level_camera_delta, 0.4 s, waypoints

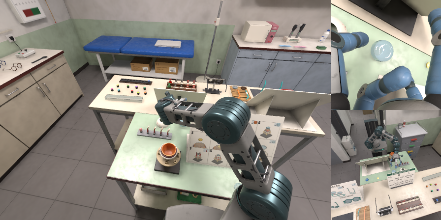R 85 595 586, 28 78 56, 89 0 -45, 80, tips 0 -50 158, 93 0 158, 0 49 158, 24 0 99. Base. Camera 734, 0 69 72, 100 0 0

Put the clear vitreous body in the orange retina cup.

R520518510503523498499t500500500i500500500m500500500r500500501 B500500500
